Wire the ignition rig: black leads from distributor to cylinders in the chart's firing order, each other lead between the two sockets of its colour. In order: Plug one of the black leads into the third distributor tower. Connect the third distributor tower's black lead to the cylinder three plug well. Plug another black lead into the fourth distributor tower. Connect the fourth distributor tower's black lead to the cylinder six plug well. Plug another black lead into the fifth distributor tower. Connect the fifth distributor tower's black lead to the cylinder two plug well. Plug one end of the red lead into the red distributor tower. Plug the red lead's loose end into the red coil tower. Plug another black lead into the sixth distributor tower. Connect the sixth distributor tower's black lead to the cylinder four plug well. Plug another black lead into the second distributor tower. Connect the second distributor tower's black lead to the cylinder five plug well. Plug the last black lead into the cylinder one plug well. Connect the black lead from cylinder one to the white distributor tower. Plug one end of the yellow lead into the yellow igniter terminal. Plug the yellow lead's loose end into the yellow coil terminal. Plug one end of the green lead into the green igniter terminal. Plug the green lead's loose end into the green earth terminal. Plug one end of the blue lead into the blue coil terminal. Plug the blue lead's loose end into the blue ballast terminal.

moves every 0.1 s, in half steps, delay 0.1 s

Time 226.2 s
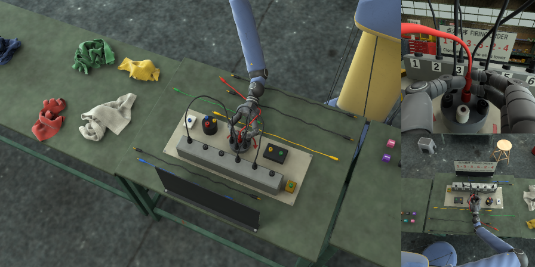C562 R510912462466507406406495534008t500484658i515514660m485514660e515828614

R501486497508500499500t500500501i500501500m500501500
R503486497508500499500m500499500
R504488498507500497500
Ri500499500
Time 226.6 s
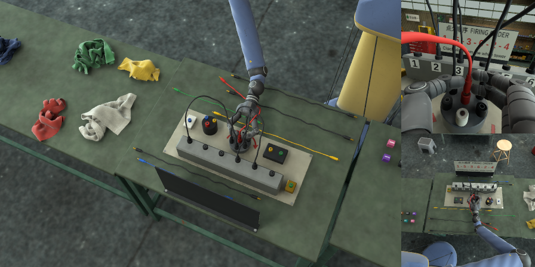C562 R510910461466512407406494534011t500483659i515516660m485516660e513824616

Rt500501500
Rt500502499
Rt500501499i500495500
hold
Ri500495500
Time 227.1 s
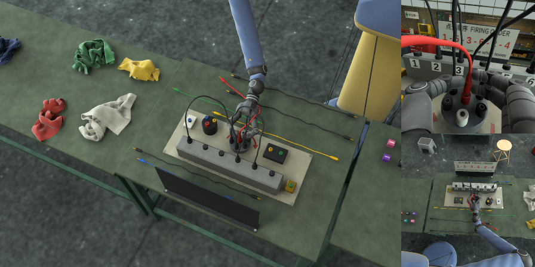C562 R510910461466513407406495534010t500483659i515514660m485516660e513823616

Ri500494500
Rt500508496i500494497m500495498
Rt500515491i500489493m500489494
Rt500521487i500485490m500484492
